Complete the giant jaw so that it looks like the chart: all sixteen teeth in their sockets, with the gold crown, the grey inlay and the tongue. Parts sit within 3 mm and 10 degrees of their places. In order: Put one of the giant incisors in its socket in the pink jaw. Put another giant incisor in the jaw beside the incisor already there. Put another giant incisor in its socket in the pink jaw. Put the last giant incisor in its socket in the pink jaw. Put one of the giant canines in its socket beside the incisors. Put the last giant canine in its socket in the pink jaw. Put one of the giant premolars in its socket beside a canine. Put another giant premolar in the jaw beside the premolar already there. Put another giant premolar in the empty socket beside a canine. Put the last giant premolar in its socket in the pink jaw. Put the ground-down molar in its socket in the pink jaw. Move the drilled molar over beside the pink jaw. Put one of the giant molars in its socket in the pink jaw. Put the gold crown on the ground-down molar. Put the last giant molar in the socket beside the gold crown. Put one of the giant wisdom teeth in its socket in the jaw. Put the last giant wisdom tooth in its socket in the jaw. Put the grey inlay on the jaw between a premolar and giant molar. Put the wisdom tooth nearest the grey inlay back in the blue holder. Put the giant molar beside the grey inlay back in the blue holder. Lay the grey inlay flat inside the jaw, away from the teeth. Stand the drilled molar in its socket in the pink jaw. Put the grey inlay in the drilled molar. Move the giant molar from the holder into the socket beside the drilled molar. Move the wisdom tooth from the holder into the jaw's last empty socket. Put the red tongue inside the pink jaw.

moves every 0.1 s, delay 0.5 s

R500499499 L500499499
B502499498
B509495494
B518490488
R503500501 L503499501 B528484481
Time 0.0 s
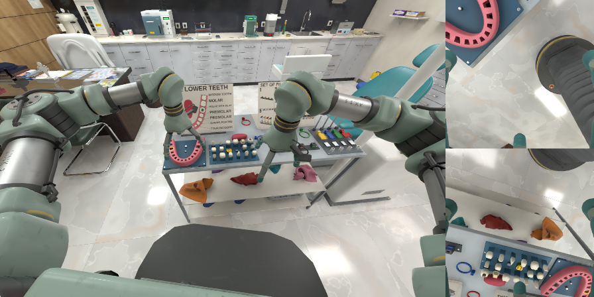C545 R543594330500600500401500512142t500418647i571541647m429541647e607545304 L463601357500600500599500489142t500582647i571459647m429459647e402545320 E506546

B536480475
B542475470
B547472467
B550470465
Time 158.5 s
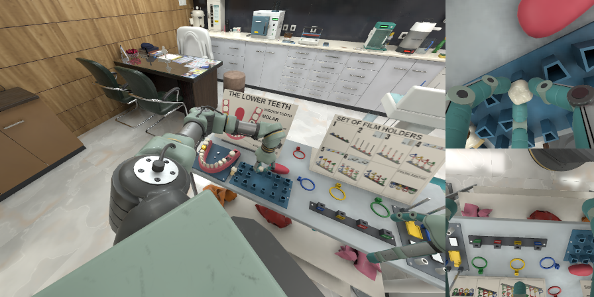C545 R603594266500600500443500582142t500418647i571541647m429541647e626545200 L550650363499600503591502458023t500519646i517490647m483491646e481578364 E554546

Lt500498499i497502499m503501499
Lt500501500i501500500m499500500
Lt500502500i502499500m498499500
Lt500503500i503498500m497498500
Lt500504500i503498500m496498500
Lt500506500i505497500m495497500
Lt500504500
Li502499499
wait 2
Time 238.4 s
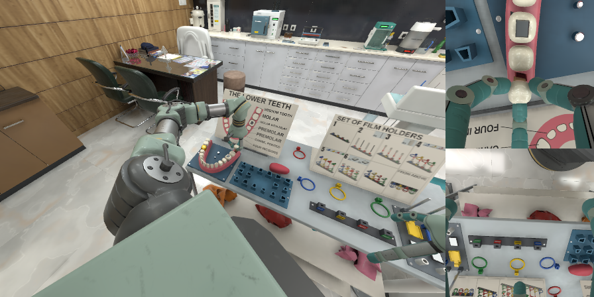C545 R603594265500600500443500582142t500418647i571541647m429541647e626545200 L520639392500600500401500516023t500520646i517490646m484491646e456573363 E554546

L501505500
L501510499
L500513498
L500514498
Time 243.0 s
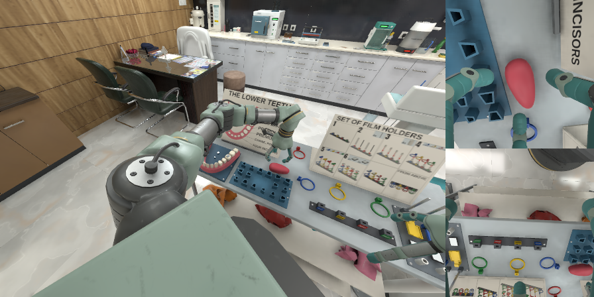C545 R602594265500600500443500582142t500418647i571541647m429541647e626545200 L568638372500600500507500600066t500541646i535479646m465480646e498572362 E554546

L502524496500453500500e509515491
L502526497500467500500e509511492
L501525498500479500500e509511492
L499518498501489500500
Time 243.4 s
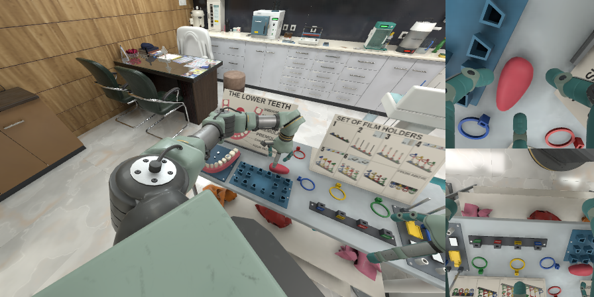C545 R602594265500600500443500582142t500418647i571541647m429541647e626545200 L570643371500600500442500581067t500541647i535479647m464480647e500578360 E554546

L499510498
hold
hold
hold
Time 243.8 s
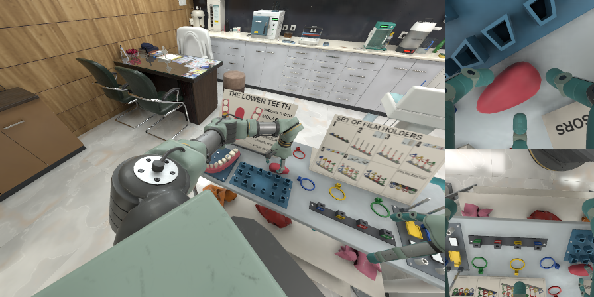C545 R602594265500600500443500582142t500418647i571541647m429541647e626545200 L571651370500600500410500544067t500541647i536479647m464480647e501583357 E554546

Lt500495500i496503500m504502500
Lt500494500i495503500m505502500
Lt500494500i495503500m505502500
L499498499500500500500t500493500i495503500m505503500
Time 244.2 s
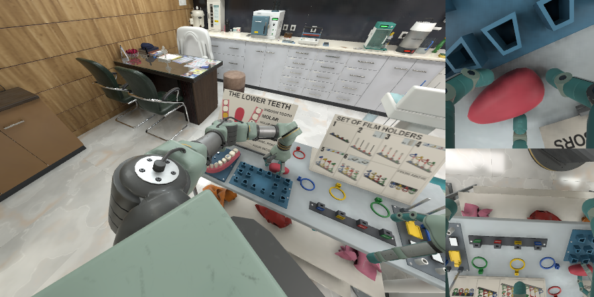C545 R602594265500600500443500582142t500418647i571541647m429541647e626545200 L571655370500600500407500538066t500541647i535479647m464480647e502585356 E554546

Lt500493500i495503500m505503500
Lt500497499i498502499m502501499
Lt500493497i490506496m509505497
Lt500487495i483510493m517510494
L500495499t500484494i479511491m521512492
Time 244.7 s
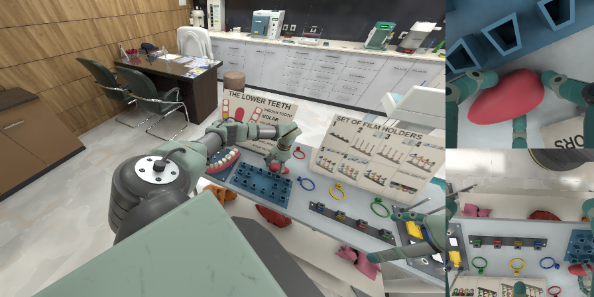C545 R602594265500600500443500582142t500418647i571541647m429541647e626545200 L571656370500600500408500538056t500536647i531482647m468481647e502586356 E554546

L500479499
L498460500500501500500i480510492
L487445503500508500500
L473442507500516500500m520510492
L455455513500527500500
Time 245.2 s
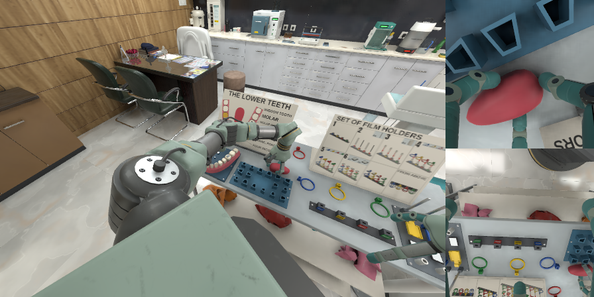C545 R602594265500600500443500582142t500418647i571541647m429541647e626545200 L571655370500600500408500538051t500532647i529484646m470483647e502585356 E554546

L442472518500535500500
L433487520499541500500
L430495522499543501500
L430497522500544501500
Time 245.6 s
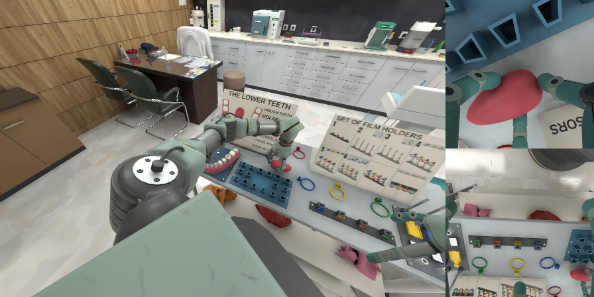C545 R602594265500600500443500582142t500418647i571541647m429541647e626545200 L570647370500600500408500539049t500531646i528484646m470483646e500581358 E554546

L430498522500544500500
L430498521500544500500
L430498521500544500500
L430498521500544501500
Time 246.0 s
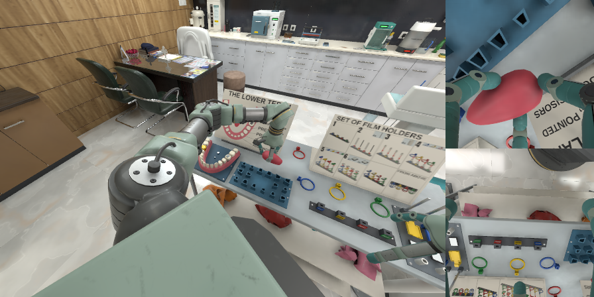C545 R602594265500600500443500582142t500418647i571541647m429541647e626545200 L555636376500600501425500567049t500531646i528484646m471483646e485572365 E554546

L430498521500545501500i479509492m521509492
L431499521500544500500
L433503520500542500500
L442513518500536500500
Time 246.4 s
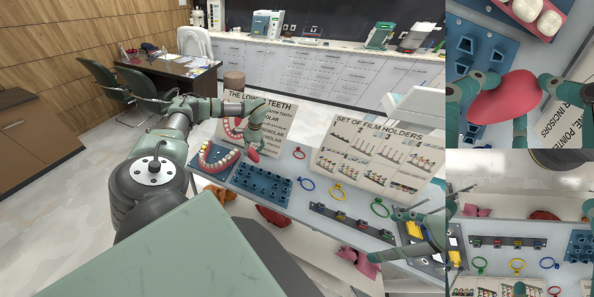C545 R602594265500600500443500582142t500418647i571541647m429541647e626545200 L534636383500600500464500593049t500531646i528484646m471483646e465567366 E554546

L454522514500529500500
L471529508500519500500
L485530504
L494522500
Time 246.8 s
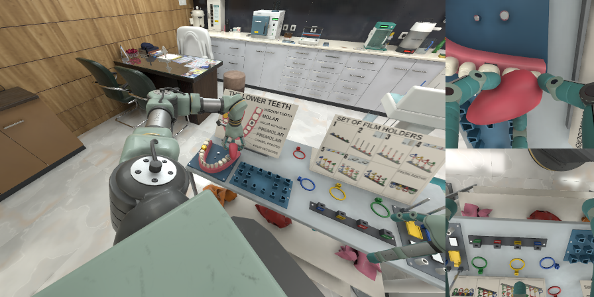C545 R603594265500600500443500582142t500418647i571541647m429541647e626545200 L513636390500600500510500599049t500531646i528484646m471483646e448562364 E554546

L499512499
hold
hold
hold
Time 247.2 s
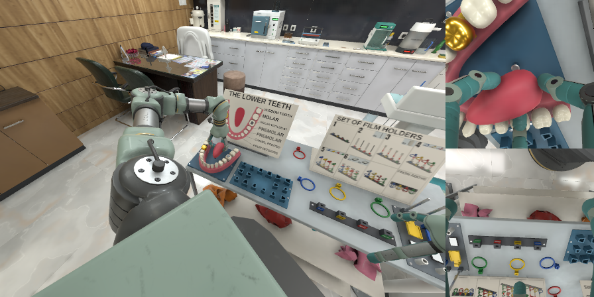C545 R603594265500600500443500582142t500418647i571541647m429541647e627545200 L497642395500600500543500590049t500531646i528484646m471483646e439559361 E554546

Lt500487496i479508492m522508492
hold
L501500500499501501500
L501501501497502501500
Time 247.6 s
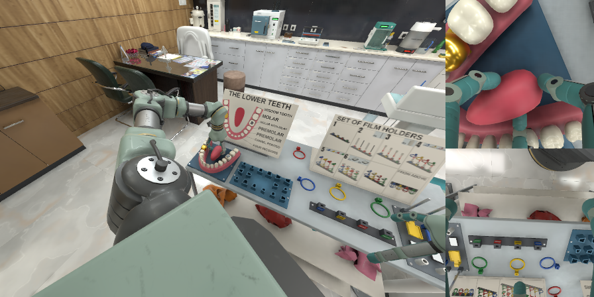C545 R603594265500600500443500582142t500418647i571541647m429541647e626545200 L496648396500600500546500589049t500531646i528484646m471483646e440561361 E554546

L501504501
L500505500
L500506499
L500506499
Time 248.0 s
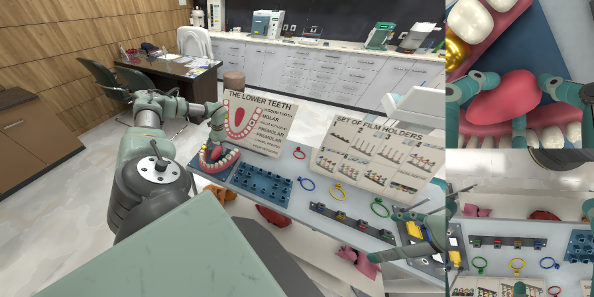C545 R603594265500600500443500582142t500418647i571541647m429541647e627545200 L496648396500600500546500589049t500530646i528483646m471482646e440561361 E554546

L500506498
L499506498t500488496i478508491m522509491
L499506498
hold
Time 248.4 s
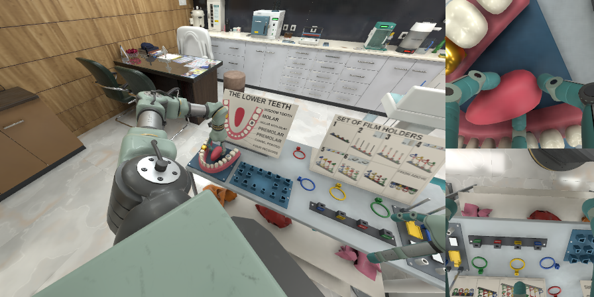C545 R603594265500600500443500582142t500418647i571541647m429541647e627545200 L496649396499600497548503588049t500530646i528483646m471482646e442562362 E554546

hold
hold
Lt500491497i483506495m517507494
L500499498t500497499i494502498m506502498
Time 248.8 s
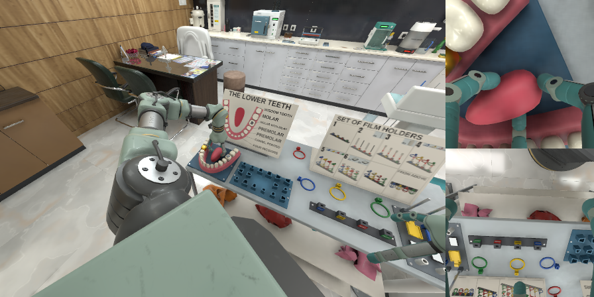C545 R603594265500600500443500582142t500418647i571541647m429541647e627545200 L496652396499600497548503588049t500530646i528483646m471482646e442564362 E554546

L500498498t500501500i501500500m499500500
L500495498t500502500i502499500m498499500
L499487498502500500500t500503500i502498500m498498500
L499476498503500499500t500504500i503498500m497498500
L500460499t500513500i510494500m490494500
L500449499t500520500i517491500m483491500
L498447500t500522500i518490500m482490500
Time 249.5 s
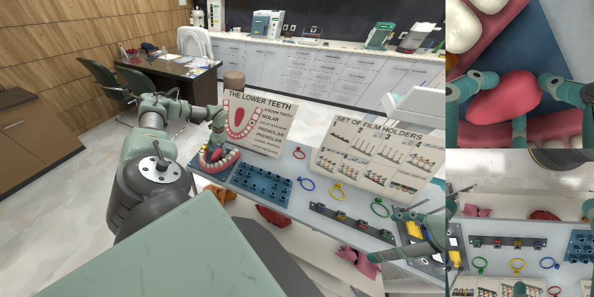C545 R603594265500600500443500582142t500418647i571541647m429541647e627545200 L496653396499600497548503588052t500532646i530483646m469482646e443564362 E554546

L496450501t500515500
L491455504m494497500
L487458507
L481462510
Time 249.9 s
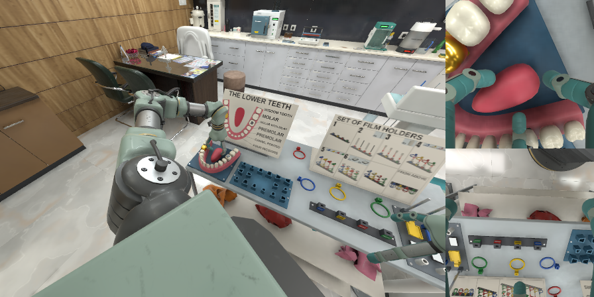C545 R603594265500600500443500582142t500418647i571541647m429541647e627545200 L496645396500600500548500588067t500541646i536479646m463478647e440562361 E554546

L478465512t500501500
L475469514
L474473514
L475477514
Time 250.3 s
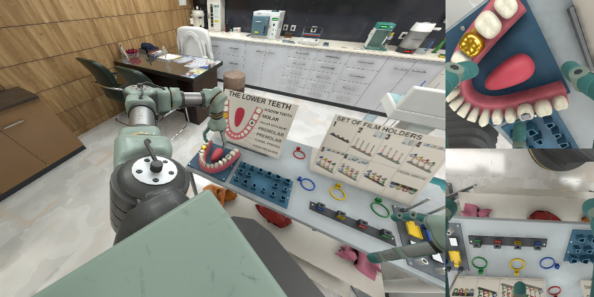C545 R603594265500600500443500582142t500418647i571541647m429541647e627545200 L495631397500600500548500588102t500559646i551471646m449470647e436556360 E554546

L478482511
L485488507
hold
hold
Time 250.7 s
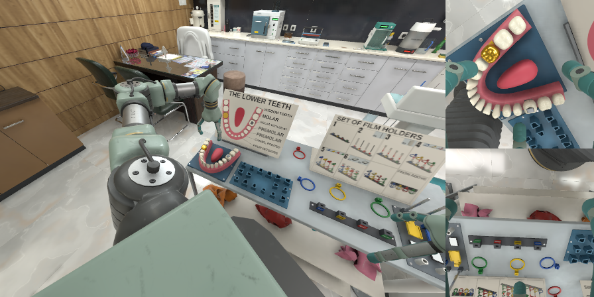C545 R603594265500600500443500582142t500418647i571541647m429541647e627545200 L488620401500600500548500588103t500560646i551470646m448470647e432553359 E554546

hold
hold
hold
hold
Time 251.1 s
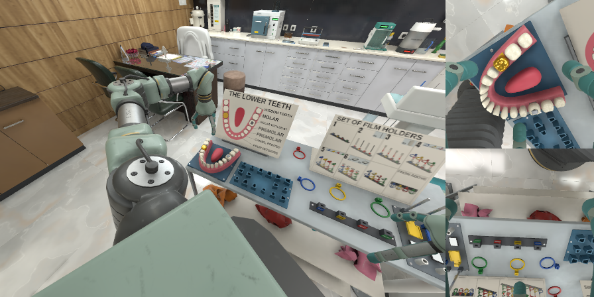C545 R603594265500600500443500582142t500418647i571541647m429541647e627545200 L482615405500600500548500588103t500560646i551470646m448470647e430551357 E554546

hold
hold
hold
hold
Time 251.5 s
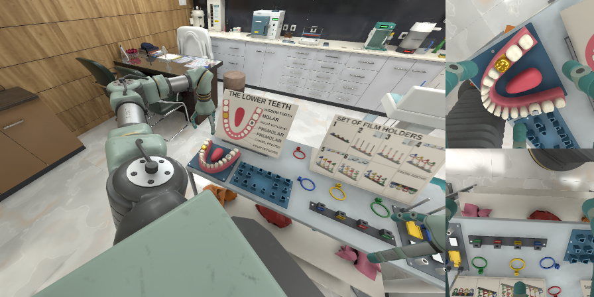C545 R603594265500600500443500582142t500418647i571541647m429541647e627545200 L481615405500600500548500588103t500560646i551470646m448470647e429551357 E554546

hold
hold
hold
hold
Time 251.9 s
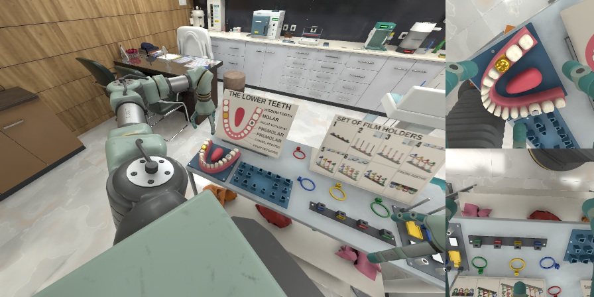C545 R603594265500600500443500582142t500418647i571541647m429541647e627545200 L481615405500600500548500588103t500560646i551470646m448470647e430551357 E554546

done
